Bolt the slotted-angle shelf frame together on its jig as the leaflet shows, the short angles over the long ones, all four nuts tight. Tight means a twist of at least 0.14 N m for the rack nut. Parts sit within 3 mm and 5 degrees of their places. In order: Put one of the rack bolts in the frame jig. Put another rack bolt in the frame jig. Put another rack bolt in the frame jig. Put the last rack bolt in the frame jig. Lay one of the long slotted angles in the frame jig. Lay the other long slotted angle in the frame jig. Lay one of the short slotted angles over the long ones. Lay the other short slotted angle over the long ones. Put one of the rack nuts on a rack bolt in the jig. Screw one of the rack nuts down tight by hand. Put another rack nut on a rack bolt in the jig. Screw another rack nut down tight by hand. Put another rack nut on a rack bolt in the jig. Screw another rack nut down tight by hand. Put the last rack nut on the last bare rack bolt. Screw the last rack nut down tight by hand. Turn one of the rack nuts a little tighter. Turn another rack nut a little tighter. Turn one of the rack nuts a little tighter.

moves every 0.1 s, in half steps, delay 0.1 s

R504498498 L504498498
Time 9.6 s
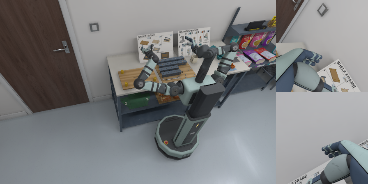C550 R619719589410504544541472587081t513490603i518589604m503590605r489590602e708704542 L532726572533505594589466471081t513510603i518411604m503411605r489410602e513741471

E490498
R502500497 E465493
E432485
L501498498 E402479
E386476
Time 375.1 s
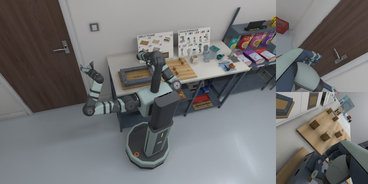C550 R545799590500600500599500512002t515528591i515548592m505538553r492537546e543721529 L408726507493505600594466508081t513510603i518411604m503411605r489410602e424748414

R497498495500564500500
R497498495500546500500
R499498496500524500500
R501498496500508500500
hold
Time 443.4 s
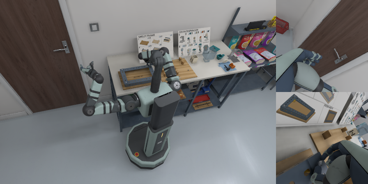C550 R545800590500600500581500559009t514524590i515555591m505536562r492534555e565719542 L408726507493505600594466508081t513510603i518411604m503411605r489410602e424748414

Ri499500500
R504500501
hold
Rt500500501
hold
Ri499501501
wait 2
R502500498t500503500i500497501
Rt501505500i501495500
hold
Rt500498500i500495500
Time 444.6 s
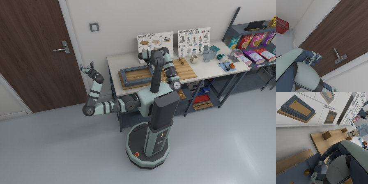C550 R545800591500600500580500560006t514526591i515553592m505536562r492534555e566719542 L408726507493505600594466508081t513510603i518411604m503411605r489410602e424748414

Rt500498499i500499499
Rt500501498i500497498m500500499r500500499
R502502498t501506497i501495497m500500497r500500497
Rt501505498i501496498
R502502498t500502499i500497499m500500497
Rm500500497r500500498
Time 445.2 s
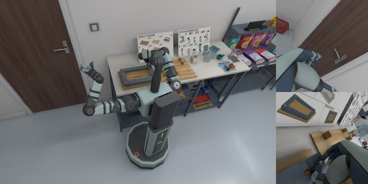C550 R545800591500600500580500560004t514526590i515550591m506536559r492534552e566719542 L408726507493505600594466508081t513510603i518411604m503411605r489410602e424748414

Rr500500498
Rt501503499m500500497r500500498
Rt501504499i501496499r500500498
R502504498t501505498i501495498m500500497r500500498
hold
R500502498t501506498i501494498m500501498r500501498
hold
R502502500t501507498i501493498m500501499
Rr500501499
hold
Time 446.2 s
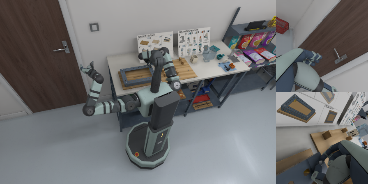C550 R545800591500600500580500560004t514527590i515549591m506538553r492535547e566719542 L408726507493505600594466508081t513510603i518411604m503411605r489410602e424748414

hold
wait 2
R502504498500508500500
R502504498500530500500
R502502498498548500500
R502502498498552500500
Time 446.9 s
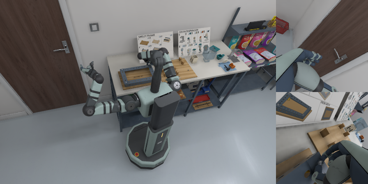C550 R545800590500600500588500548004t513526590i516549591m506538553r492535547e563720542 L408726507493505600594466508081t513510603i518411604m503411605r489410602e424748414

R502504500500550500500
R502502500502542500500
R502502498500534500500
R503502496500530500500
R502502498500530500500
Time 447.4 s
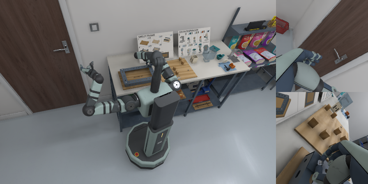C550 R545800590500600500599500511004t513527590i516548591m506538553r492535547e550727539 L408726507493505600594466508081t513510603i518411604m503411605r489410602e424748414

R502504498500530500500
R502502498500530500500
R502500498500500500500
hold
R504500499
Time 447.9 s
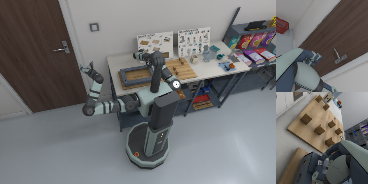C550 R545800590500600500600500497003t514527590i516549591m506538553r492535547e543733537 L407726507493505600594466508081t513510603i518411604m503411605r489410602e424748414

hold
hold
hold
R504502499500506500500
R504502499500516500500i501495497r500501500
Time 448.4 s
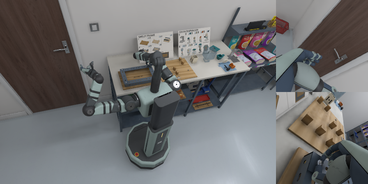C550 R545800590500600500600500497004t514527590i516548591m506538553r492535547e544731538 L408726507493505600594466508081t513510603i518411604m503411605r489410602e424748414

R502502498500524500500t503507497
R504500499500500500500
R504500499
hold
Rt502508497i501493497
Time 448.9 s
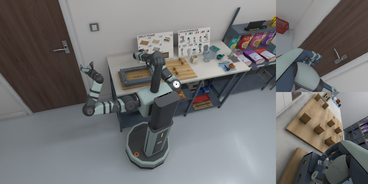C550 R545800590501600500600499492004t515527590i516548591m506538553r492536547e542734537 L408726507493505600594466508081t513510603i518411604m503411605r489410602e424748414

hold
hold
R504500499500508500500
R504502499500518500500
R502504498500524500500
R504500499500500500500
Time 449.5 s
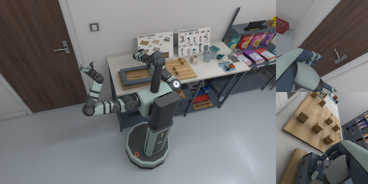C550 R545800590501600500599499484004t514527590i516548591m506538553r492536547e540737537 L408726507493505600594466508081t513510603i518411604m503411605r489410602e424748414

hold
hold
hold
hold
hold
R505502497500508500500
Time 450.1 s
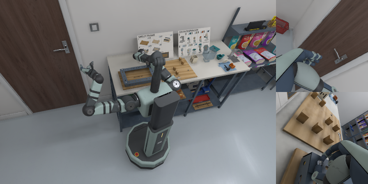C550 R545800590501600500599499486004t514527590i516548592m506538553r492536547e540737537 L408726507493505600594466508081t513510603i518411604m503411605r489410602e424748414

R503502496500520500500
R502502498500526500500
R502504498500528500500
R504500499500500500500
hold
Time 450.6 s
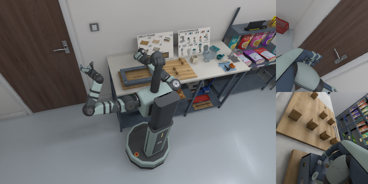C550 R545800590502600500596498473004t513526590i516548591m506538553r492536547e536742535 L408726507493505600594466508081t513510603i518411604m503411605r489410602e424748414

hold
hold
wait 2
R502500498500510500500
R502502498500526500500
R503504496500536500500
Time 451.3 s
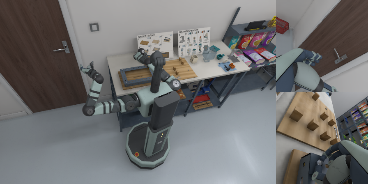C550 R545800590502600500594498467004t513526590i516548592m506538553r492536547e535743535 L408726507493505600594466508081t513510603i518411604m503411605r489410602e424748414

R503504496500538500500
R502504498500538500500
R502504498500542500500
R502504500500554500500
R504502499498564500500
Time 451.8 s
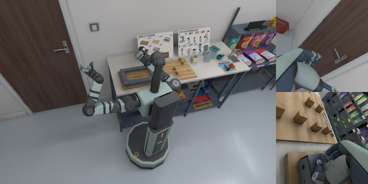C550 R544800589502600500575499433003t513527590i516548591m506538553r492536547e537748539 L408726507493505600594466508081t513510603i518411604m503411605r489410602e424748414

R504502499498568500500
R506502499500564500500
R506502499500558500500
R504502499500556500500t507508497
R504502499500552500500t504508497i501494497
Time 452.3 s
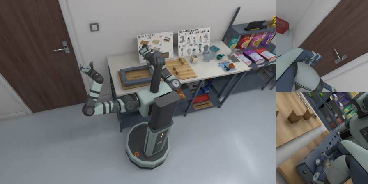C550 R543800589501600499533498406002t511528590i516546591m506538553r492536547e547743545 L407726507493505600594466508081t513510603i518411604m503411605r489410602e424748414

R506502501500540500500
R506502499500530502500t504507498
R505502497500526502500t504507498
R507502497500524500500i501496498
R506502499500524500500t504506498i501496499
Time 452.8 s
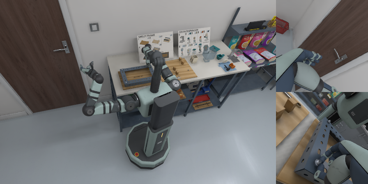C550 R542801589500600498502498400000t511532589i516543589m506538553r492536547e553742549 L408726507493505600594466508081t513510603i518411604m503411605r489410602e424748414

R507502497500524500500
R505502497500524500500i500496499
R506502499500524500500t504505499i500496499
R506504499500520502500i500496498
R506504499500512502500t504506498i501495498
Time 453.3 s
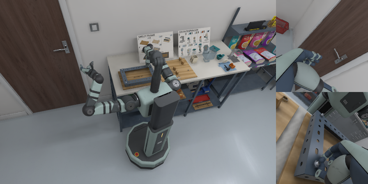C550 R542801589500600498480499402000t511534589i516541590m506538553r492536547e556743551 L408726507493505600594466508081t513510603i518411604m503411605r489410602e424748414

hold
R506504499498502500500
Rt504506498i501494497
hold
hold
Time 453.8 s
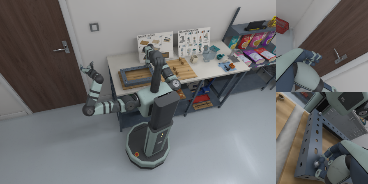C550 R542801589500600498478498403000t511535589i517541590m506538553r492536547e557743551 L408726507493505600594466508081t513510603i518411604m503411605r489410602e424748414

Ri500496497
Rt504500499i500501499m500499503r500499502
Rt503492502i498510501m500500506r500497506
R508504499t502488502i497514502m500499509r500499506
Rt502488502i497513502r500499505
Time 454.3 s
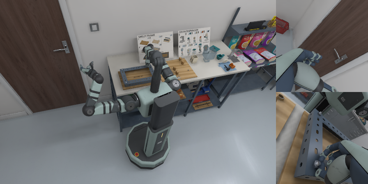C550 R542801589500600498478498403000t511532589i517547590m506537558r492534552e557743551 L408726507493505600594466508081t513510603i518411604m503411605r489410602e424748414

Rt503488502i498511502r500500504
Rt505490502i498508501
Ri498507501
Rt506493502
Rt504500500i500498500r500500499
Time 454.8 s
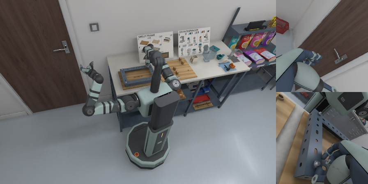C550 R541801589500600498478498403011t511523589i514557591m506536562r492534556e557743551 L407726507493505600594466508081t513510603i518411604m503411605r489410602e424748414

Rt504504500i501493499m500500498r500500497
Rt503507499i501491498m500500497
hold
R503498496500500500500t504506499i501496499m500500497r500500498
Ri500497500m500500497r500500498
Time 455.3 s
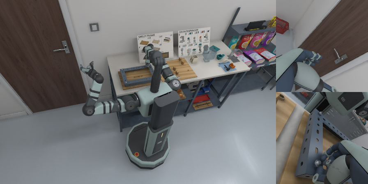C550 R542801589500600498478498403004t511526589i516549589m506536559r492534553e557743551 L408726507493505600594466508081t513510603i518411604m503411605r489410602e424748414

Rt504505499r500500498
Ri500501500m500500497r500500498
Ri500501500r500500498
Rt503502500i500502500
Rt503498501i499504501m500500502r500500502
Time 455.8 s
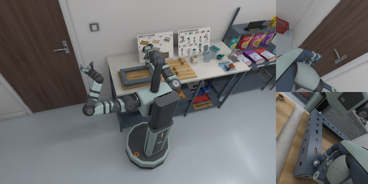C550 R541800589500600498478498402000t512529588i516548589m506536555r492534550e557743551 L408726507493505600594466508081t513510603i518411604m503411605r489410602e424748414

Rt502493503i498507502m500500505r500500505
Rt502492502i499508502r500499505
Rt502491503m500500505r500500504
Rt503492503
Rt504494502
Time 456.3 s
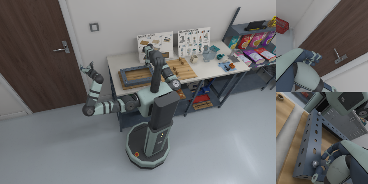C550 R541800589500600498478498402012t512522590i515557591m506536561r492534555e557743551 L408726507493505600594466508081t513510603i518411604m503411605r489410602e424748414

Rt504496501e508498503
Rt503497501
R504500499
R504498499t502499501e508496503
Rt502500501e510494504
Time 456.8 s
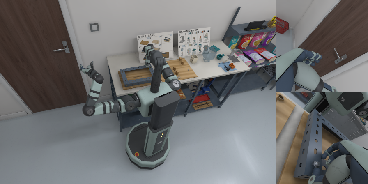C550 R542800589500600498478498403015t515519591i515557591m506536562r492534555e558742551 L408726507493505600594466508081t513510603i518411604m503411605r489410602e424748414

R502498498
Rt500501500
Rt500502500
Rt499502500
Rt499502500
Rt499503499
R503498496t498501499i499502500
R503488496
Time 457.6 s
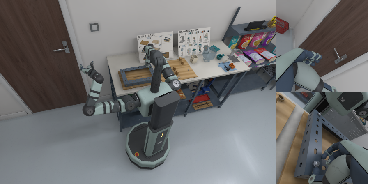C550 R542800589500600498478498403014t515520591i515557591m506536562r492534555e559740551 L408726507493505600594466508081t513510603i518411604m503411605r489410602e424748414

R503476496
R503462496
R505454497500498500500
R512456498500488500500
R525464498500478500500t500499500
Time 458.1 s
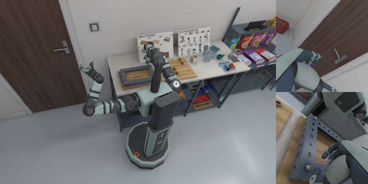C550 R542792589500600498479498402015t514521590i514559591m506536562r492534555e559735548 L408726507493505600594466508081t513510603i518411604m503411605r489410602e424748414

R536478500500464502500e508472489
R549492500500452502500
R557498501502444500500
R557500499502442500500
R557500499500442500500
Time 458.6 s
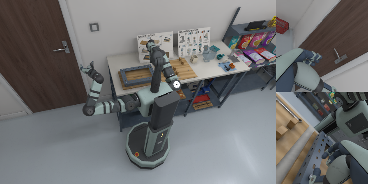C550 R552788589500600498515498401015t514520590i514559591m506536562r492534555e560728545 L408726507493505600594466508081t513510603i518411604m503411605r489410602e424748414

R559500500500442500500
R559498500502440500500
R559498500502442500500
R559498500500442500500
R557500501500442500500
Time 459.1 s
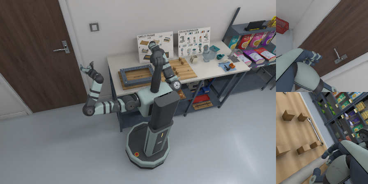C550 R568788589501600499568499427015t514520590i514559591m506536562r492534555e554718535 L408726507493505600594466508081t513510603i518411604m503411605r489410602e424748414

R557500501502440500500
R559500500502440500500
R559498500500440500500
R559498500500442500500
R559500502502442500500e496482473
